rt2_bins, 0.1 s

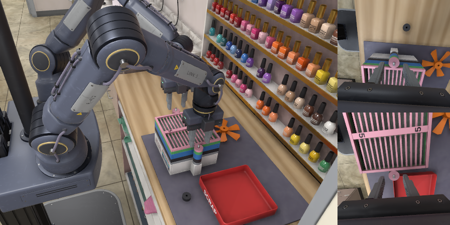R 464 -245 157, 0 0 -100, 100 -1 0, 43. L 465 -41 156, 0 0 -100, 100 -2 0, 43. Base. Camera 141 -803 755, 29 74 -61, 94 -34 3

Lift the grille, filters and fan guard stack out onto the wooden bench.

0 128 128 125 128 128 128 156 128 128 125 128 128 128 154 128 128 128
